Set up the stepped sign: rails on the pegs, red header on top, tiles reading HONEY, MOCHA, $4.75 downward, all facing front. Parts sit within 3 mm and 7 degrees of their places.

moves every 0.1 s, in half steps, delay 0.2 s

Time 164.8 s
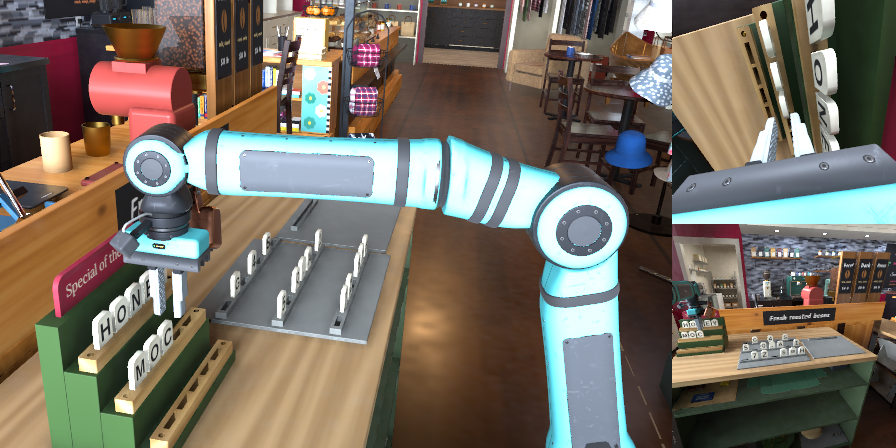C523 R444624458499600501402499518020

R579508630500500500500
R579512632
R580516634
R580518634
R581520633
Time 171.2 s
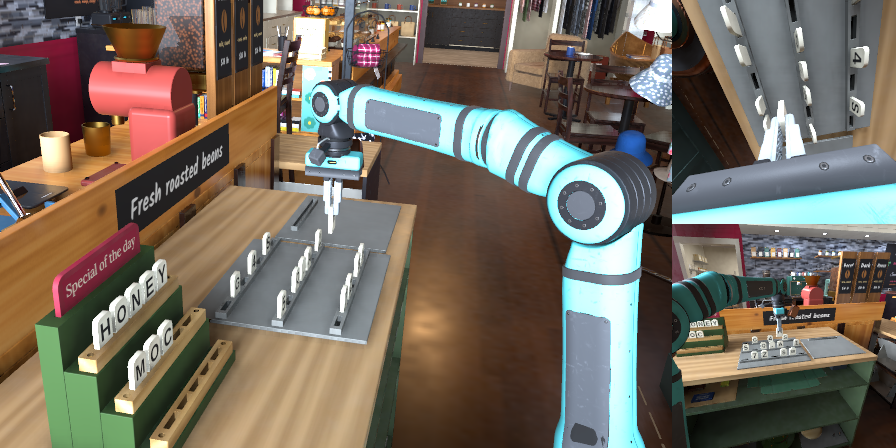C523 R500622563501600502402500518007

R423500364
R425498364500500502500
R427498363502500502500
R427496363
R427494363
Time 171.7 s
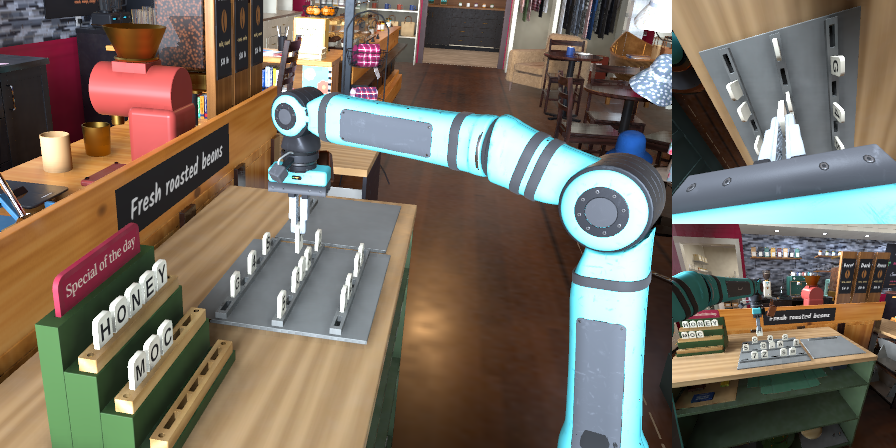C523 R484623536501600503402500518007

R428492363500500500500
R428492363
R428492363502500500500
R428492363
R428492363
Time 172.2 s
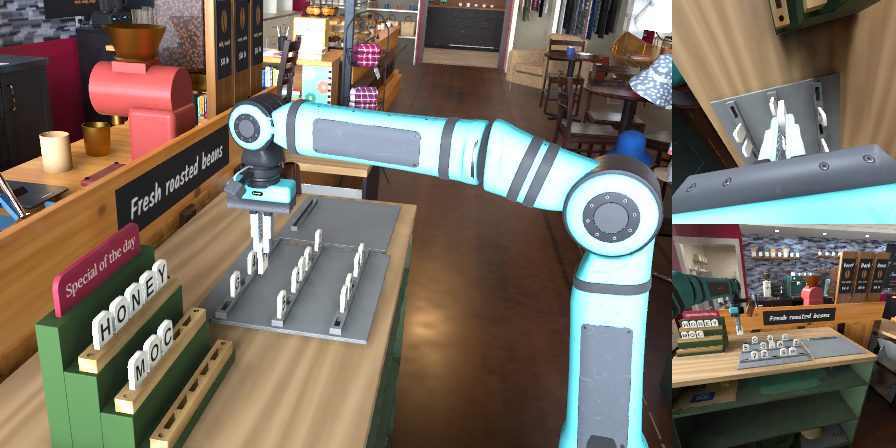C523 R469622509501600505402500518007

R428496364
R426500364500500500500
R426504366
R430512375
R437518392
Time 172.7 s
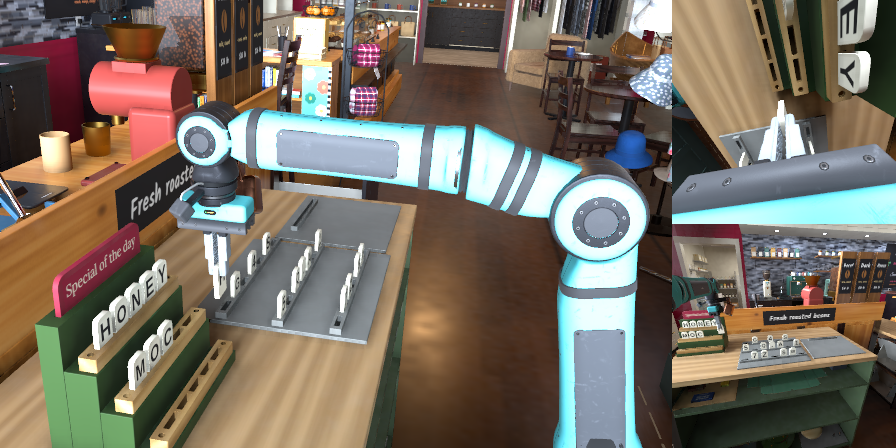C523 R455621483502600507402500518007

R451522418
R467524448
R482518471
hold
hold
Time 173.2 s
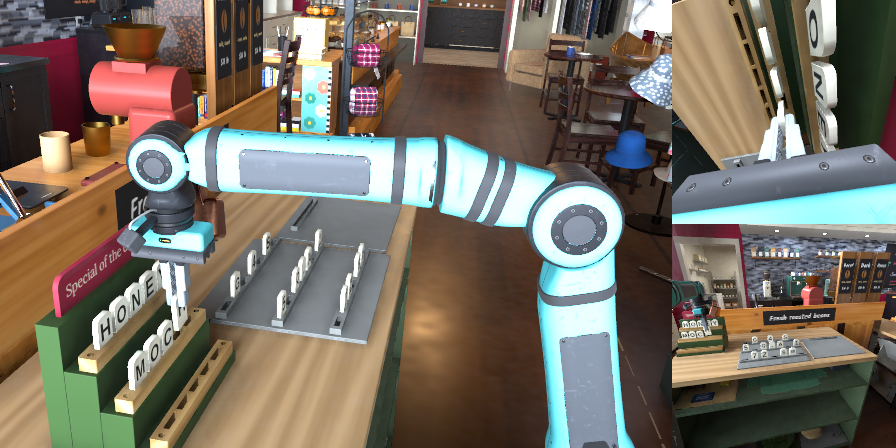C523 R444625465502600507402501518007

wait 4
R504496501
R507496503
hold
hold
hold
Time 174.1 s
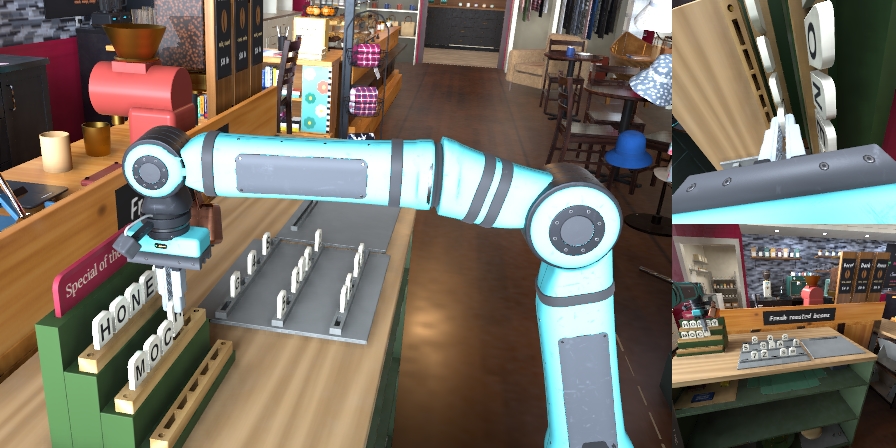C523 R443626464502600506402500518007

hold
R502500500502500502500
R502504502
R502508502503500504500
R502508500
R502506500498500502500
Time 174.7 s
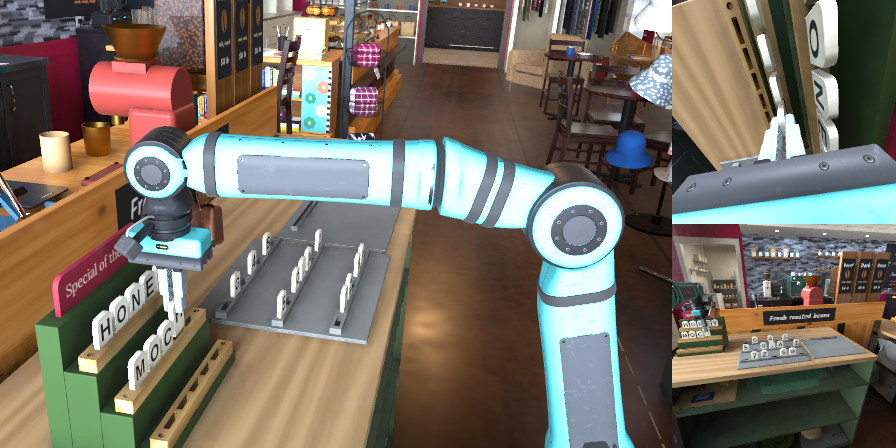C523 R443626464501600507402500518007

R502506502494500501500
R503506505488500502500
R503508505486500503500
R505508503
R504510501
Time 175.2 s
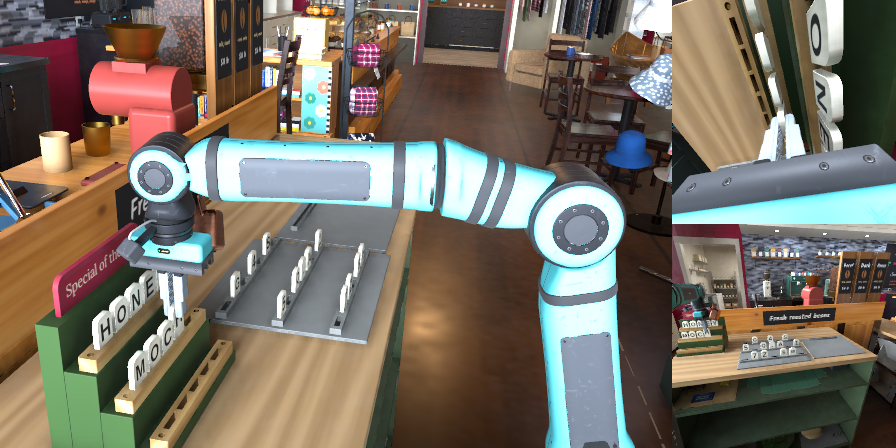C523 R443629464500600504402499518007

R504510501
hold
hold
R502500500
hold
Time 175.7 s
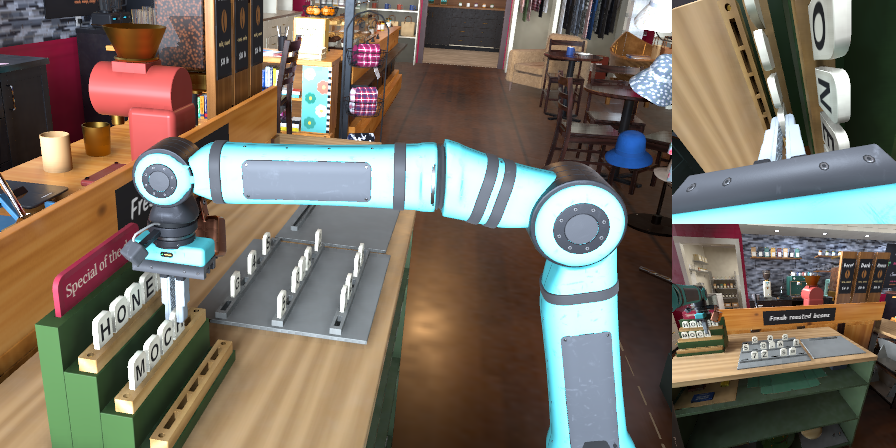C523 R443631464499600501402499518007

hold
hold
R504496501500500500513
hold
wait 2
R502494500
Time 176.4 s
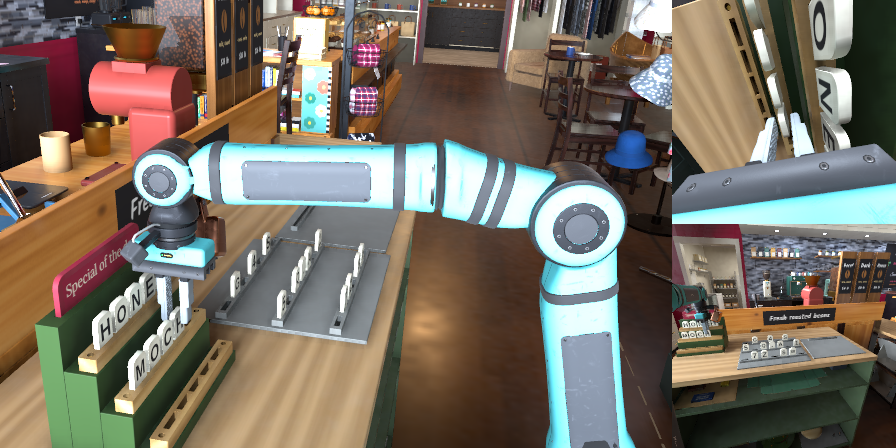C523 R443631464499600501402499518020

R502482500
R502468502
R506458511
R513456524
R527462556
R541474586
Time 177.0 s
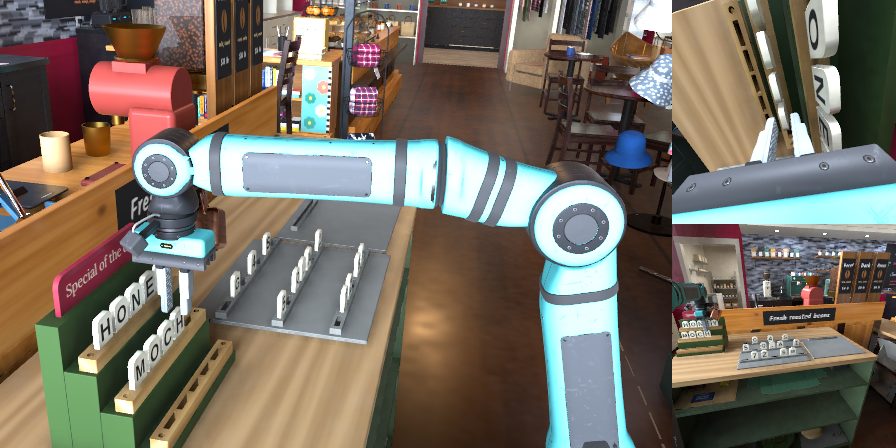C523 R444627465499600501402499518020

R552490612
R558502625
R559512631
R560518633
R561524633
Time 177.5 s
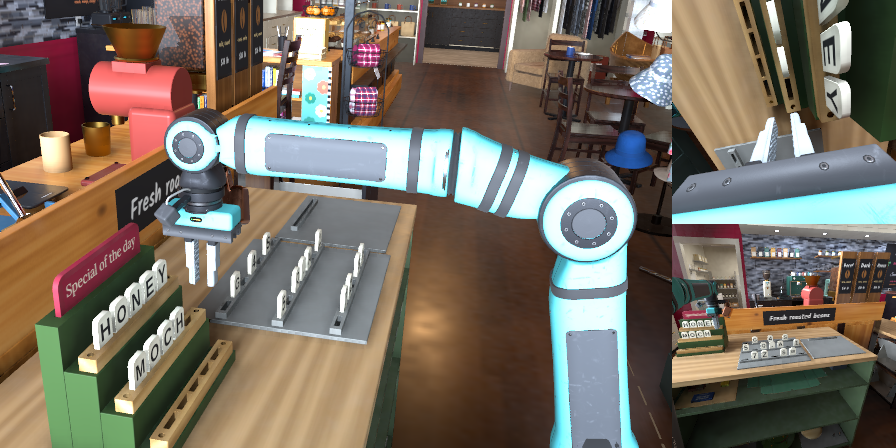C523 R452624484499600500402499518020

R561526633500500500500
R561528633
R561530633
R561532633
R561534633
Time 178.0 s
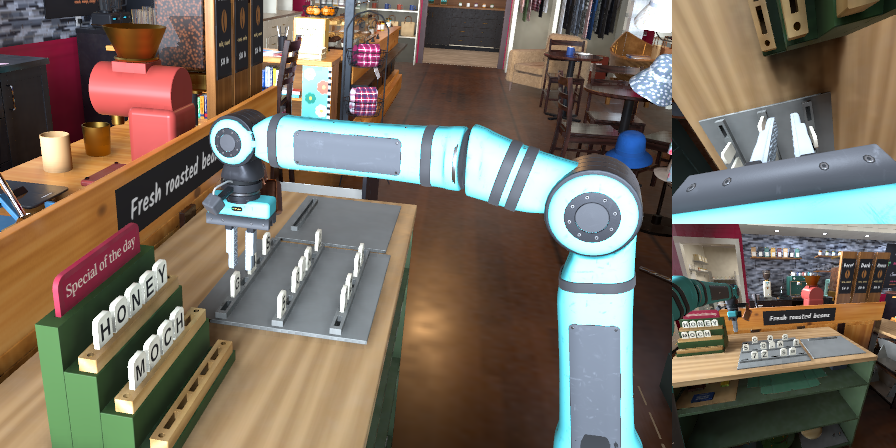C523 R463629510499600500402499518020

R561532633502500498500
R559532634
R559530633
R559528634
R561526633
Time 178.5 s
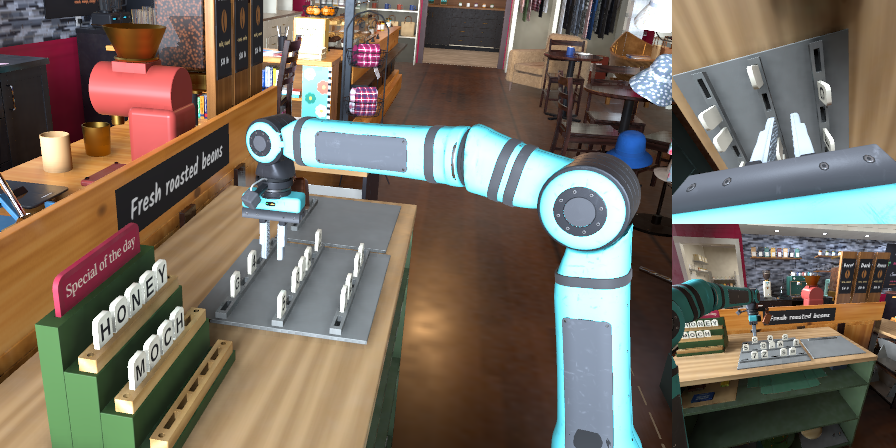C523 R475636536500600499402500518020

R558524630
R555522620
R545516603
R534512577
R524510551
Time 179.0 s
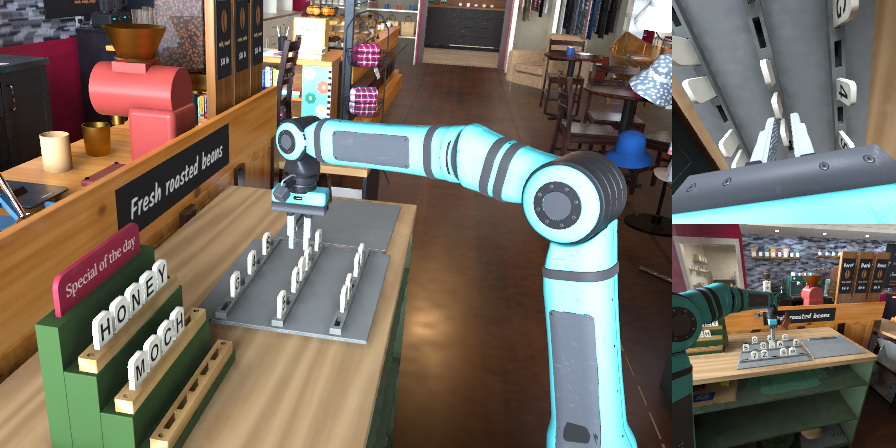C523 R486641562500600499402500518020

R513506526
R506502511
R503500504500500500500
hold
hold
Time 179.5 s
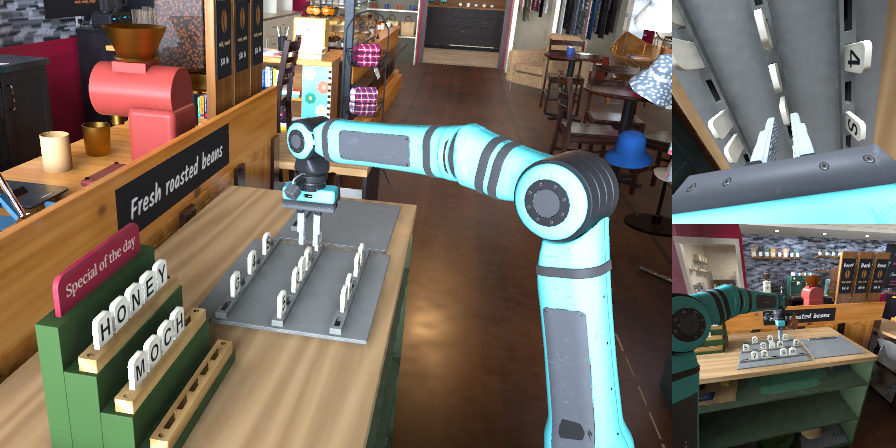C523 R489643571500600500402500518020

hold
hold
hold
R499498496
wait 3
R501498496
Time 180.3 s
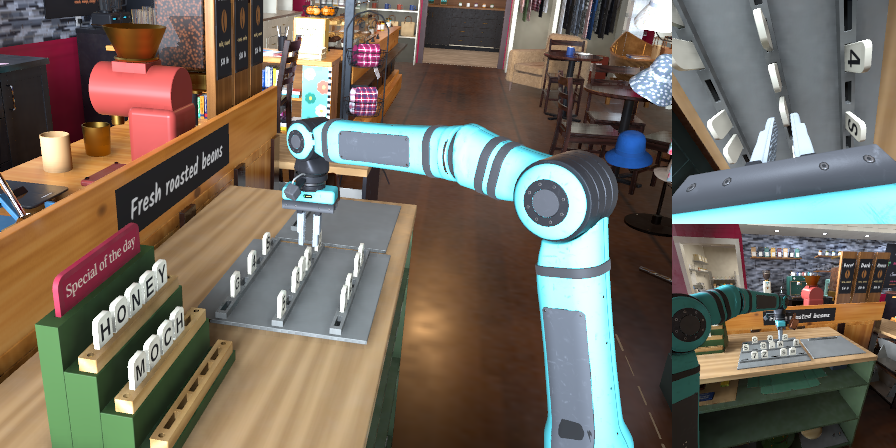C523 R489643571500600500402500518020

R499510496
R499520496
R500528498
R500528498
R500522498
R502516498
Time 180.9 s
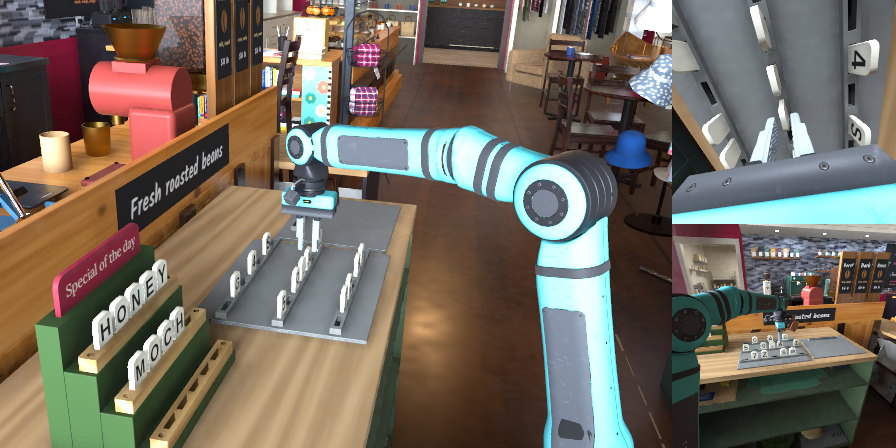C523 R489646570500600500402500518020

hold
hold
hold
R500498498500500500480
hold
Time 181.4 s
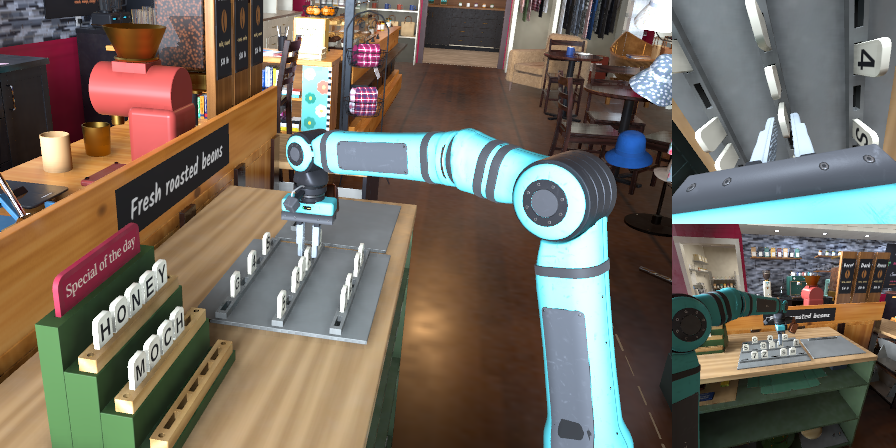C523 R489649570500600500402500518020

hold
hold
R502494498
R502482498
R502464498
R499430496
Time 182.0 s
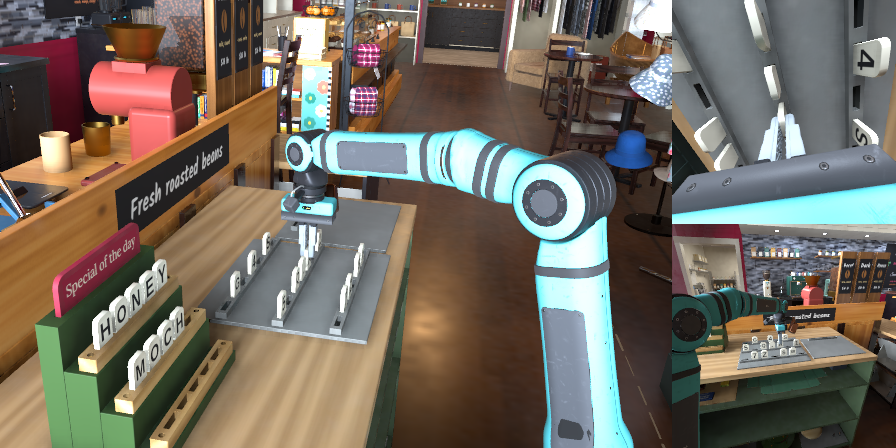C523 R489649570500600499402500518007

R494402491
R483384477502500500500
R472382460
R457400435502500500500
R445422411502500500500
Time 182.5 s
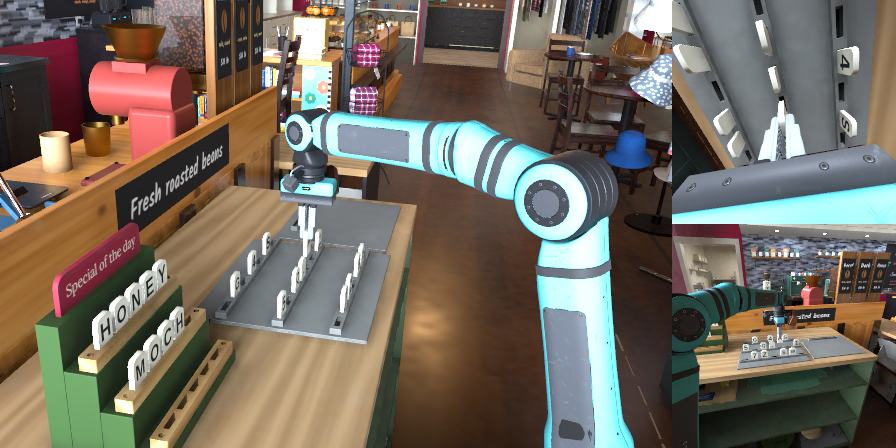C523 R488636569500600500402500518007

R437450392502500500500
R434472378502500500500
R435486372502500500500
R436496368502500500500
R440500367502500500500
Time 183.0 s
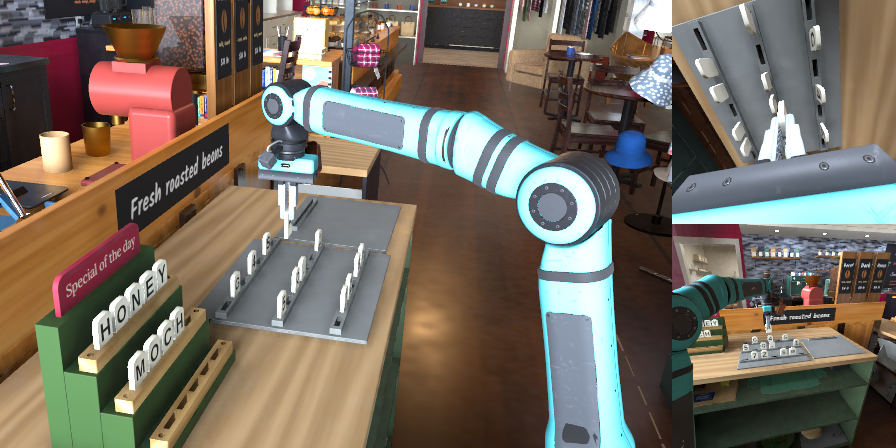C523 R478622553501600502402500518007

R443500364502500502500
R447498364502500502500
R448498361
R448498361502500500500
R450498361
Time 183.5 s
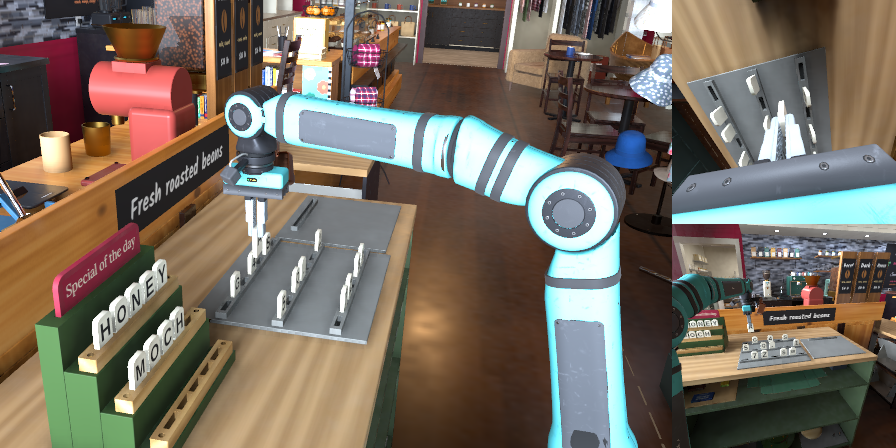C523 R465621526501600504402500518007

R450498363502500500500
R452498363
R452500363
R452504367500498500500
R455510381
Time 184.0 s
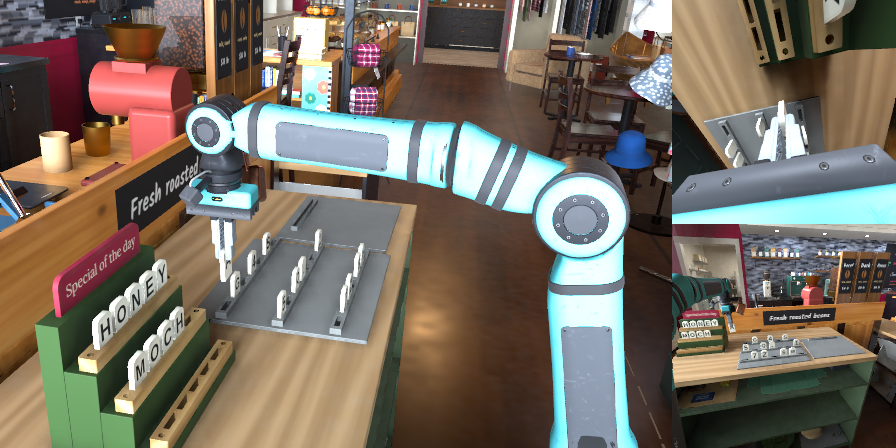C523 R455621499501600506402500519007

R461516400500500500500
R474520432
R486520460
R494516483
hold
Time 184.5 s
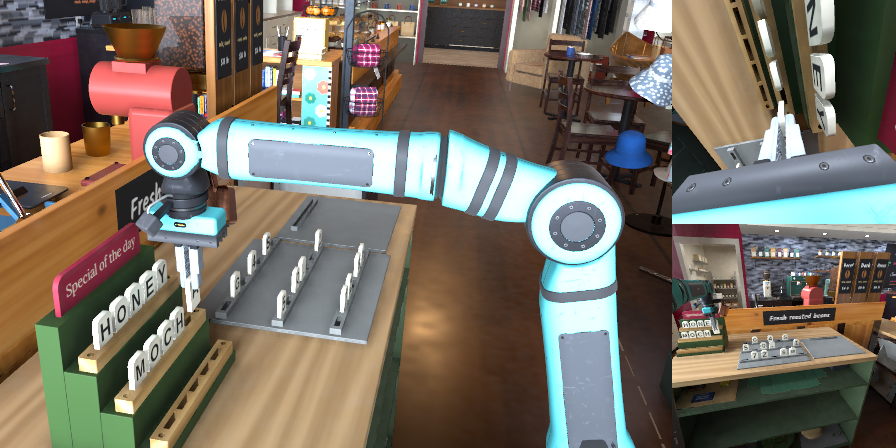C523 R446624476502600507402500518007

R502502498
hold
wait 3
R505498503
hold
hold
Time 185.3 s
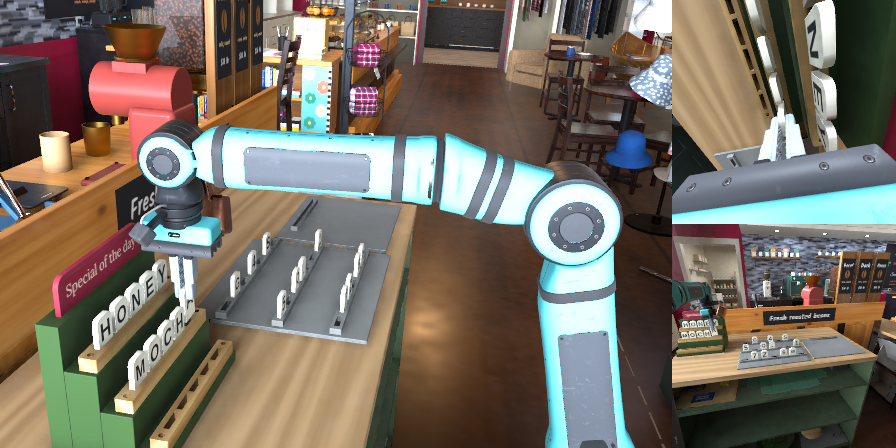C523 R445626474502600507402500518007

R504496501
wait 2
R502500500500500502500
R502504500
R502506500501500504500
R502506498
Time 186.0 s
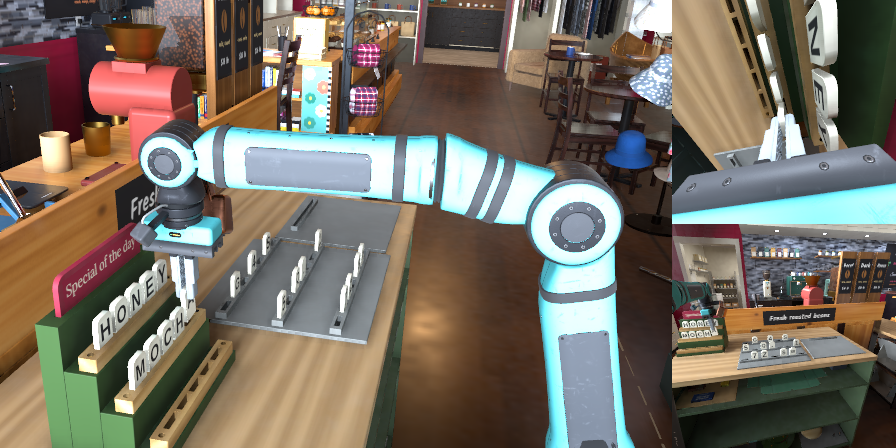C523 R445626474501600507402500518007

R502506500496500503500
R502506502492500502500
R503506505486500503500
R505508505488500502500
R505510503
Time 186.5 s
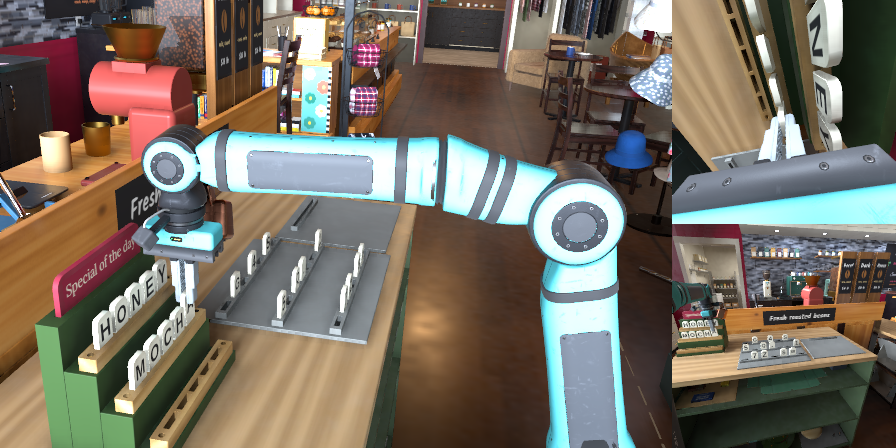C523 R445628474500600505402499518007

R504512501
R502510502
hold
hold
hold
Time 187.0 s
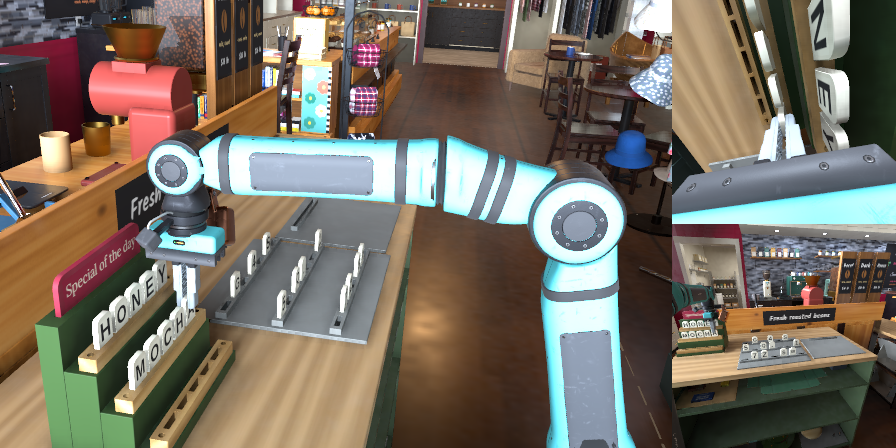C523 R445631475499600500402499518007

R504498499500500500513
hold
hold
hold
R502496502
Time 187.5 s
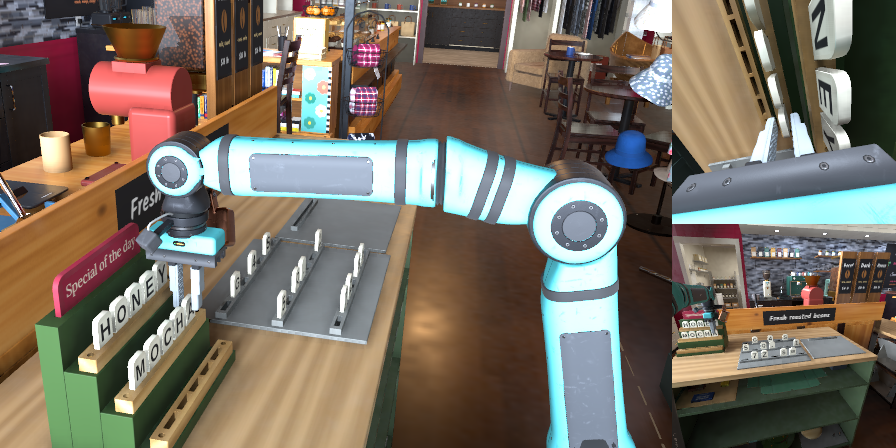C523 R445631475499600500402499518020

R502486502
R502472502
R507460507
R515454515
R534460538
R555470565
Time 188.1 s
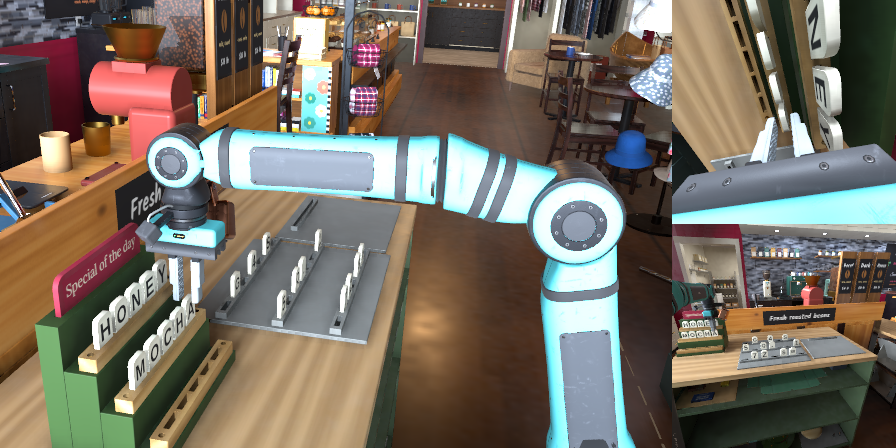C523 R446627475499600500402499518020

R574486590
R585500606
R590512611
R592518613
R592524613
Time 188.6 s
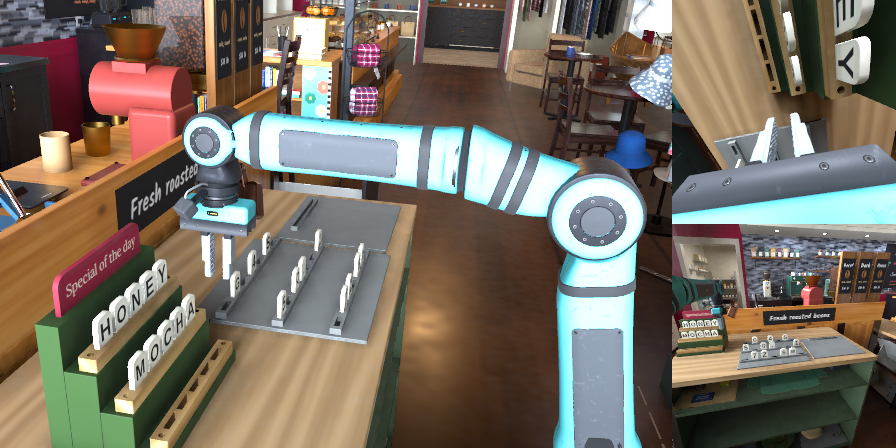C523 R457623490499600500402499518020

R594528613
R592532613
R592532613
R592534613
R592532613502500498500
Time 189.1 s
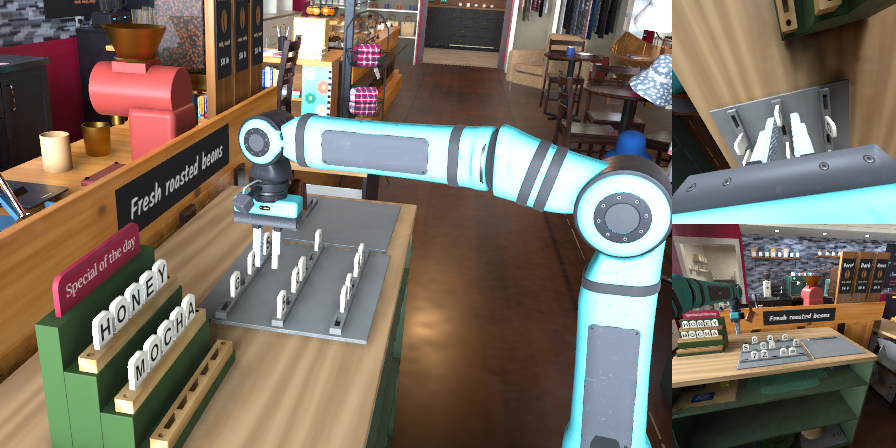C523 R475629512499600500402499518020

R592532613
R590532613
R590532613
R590528613
R592526613
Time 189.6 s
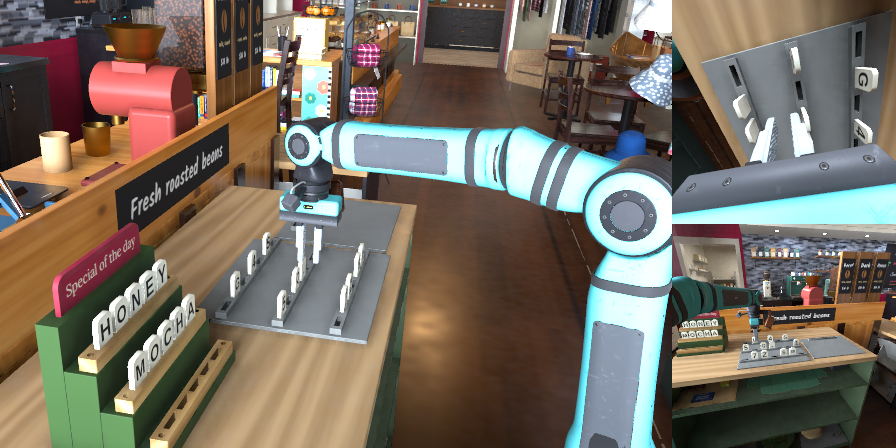C523 R493636535499600499402499518020

R590524613
R585518606
R575514596
R558510573
R542508551
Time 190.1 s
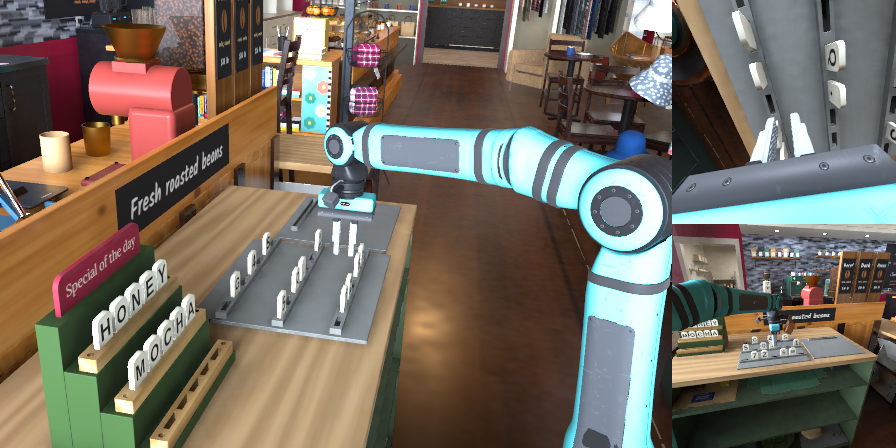C523 R510641557499600499402499518020

R524506528
hold
R505500503
hold
hold
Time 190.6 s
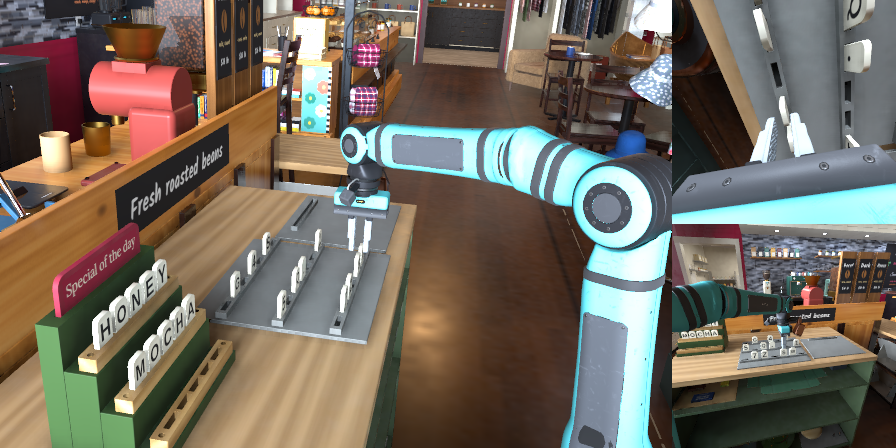C523 R517643566500600500402500518020

hold
hold
R499498496
R497498496
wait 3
R502510498
R499522496
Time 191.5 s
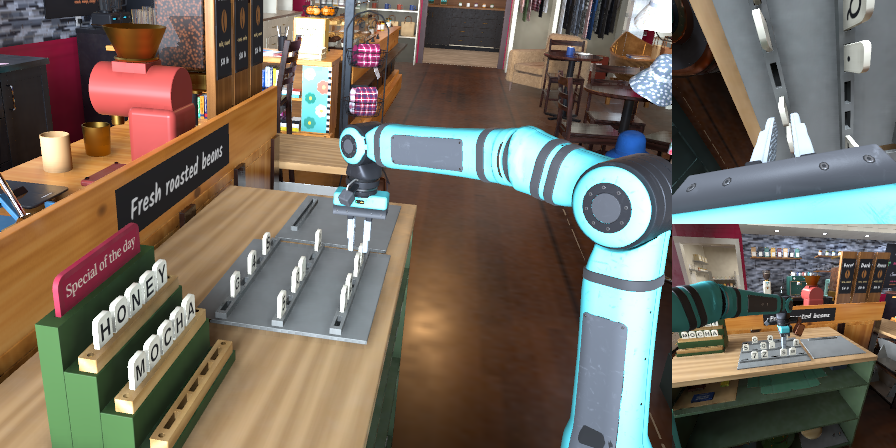C523 R516643566500600500402500518020

R499530496
R500530498
R502524498
R502516498
R502506498500500500500
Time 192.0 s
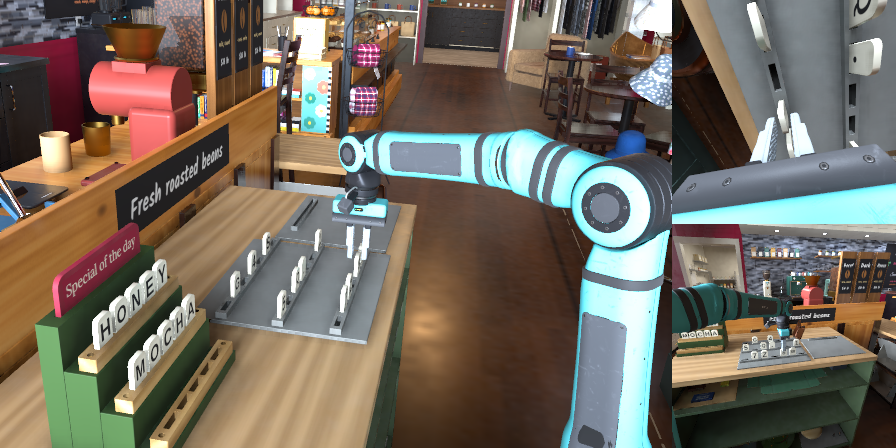C523 R516648565500600500402500518020

hold
hold
R500498498500500500480
hold
hold
hold
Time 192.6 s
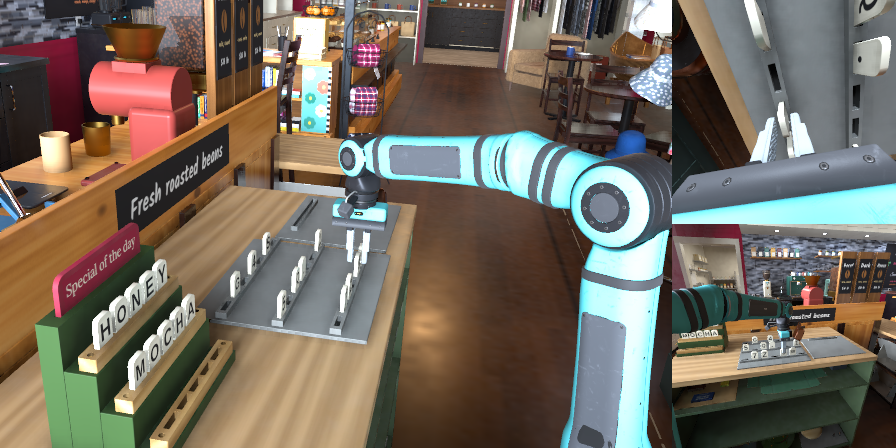C523 R516649565500600500402500518018

R502490498
R502476498
R499462492
R490454479
R475454456
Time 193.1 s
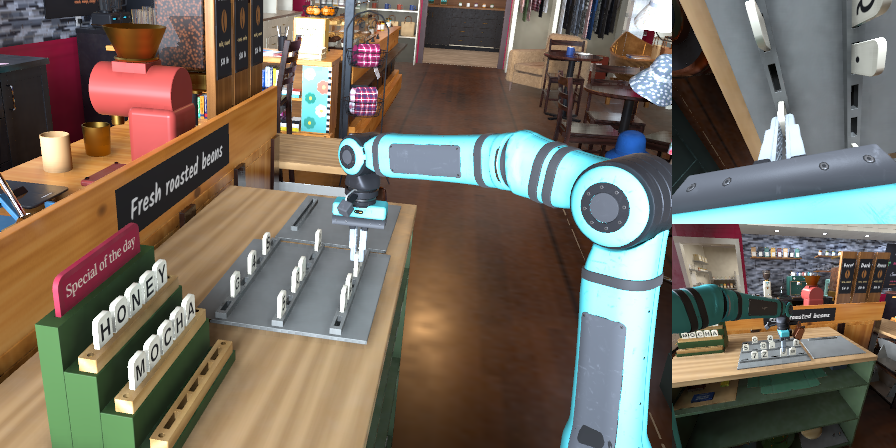C523 R516648565500600500402500518007

R457458425
R444466399
R435474380
R433480372502500500500
R432486368
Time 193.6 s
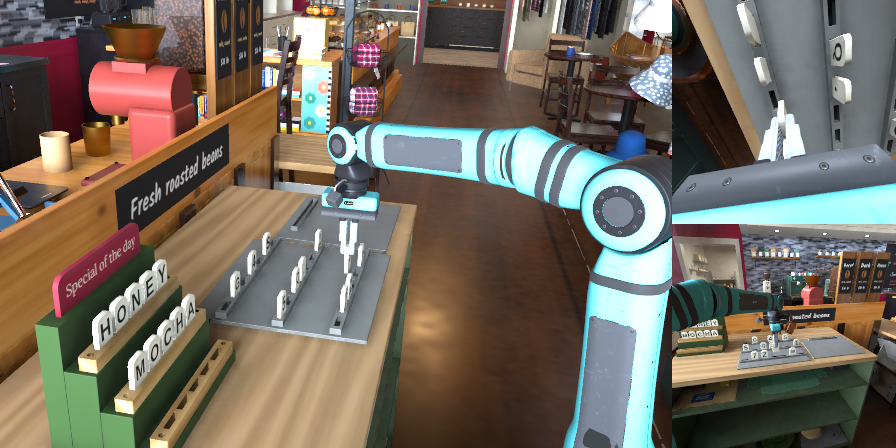C523 R509640554500600500402500518007

R432488368
R434490366
R434492366500500500500
R435494366502500500500
R435494366
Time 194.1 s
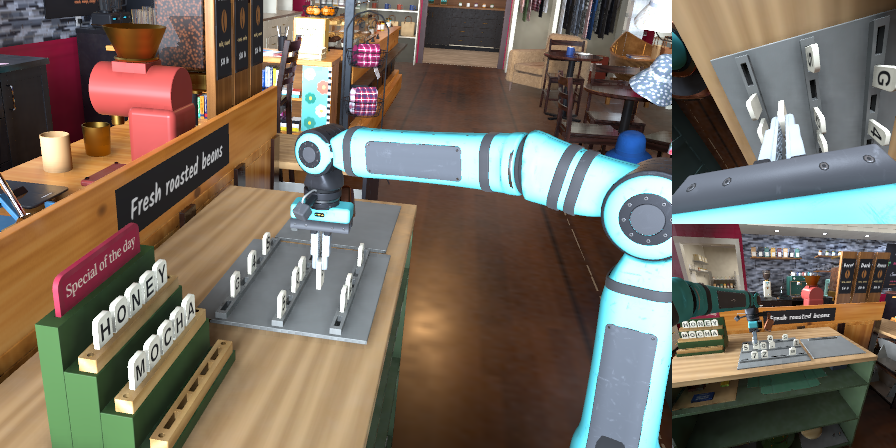C523 R495637528501600502402500519007

R435494366
R437494366500500502500
R437494366
R439494365500498502500
R439496365502500500500
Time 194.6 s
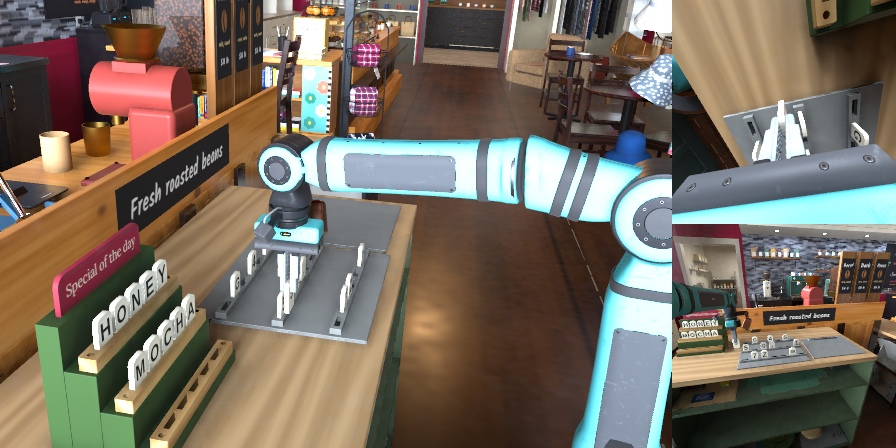C523 R482637502501600504402500519007

R439496365
R437498366
R438498363500500500500
R438498364
R440500363500498502500
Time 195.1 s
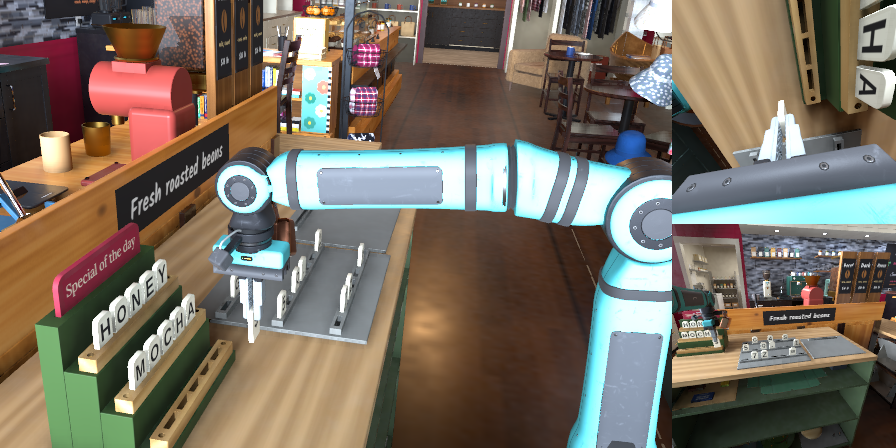C523 R470636475502600505402500519007

R440502365
R440502365500500500500
R441504367500500500500
R445506378
R452510395500500500500
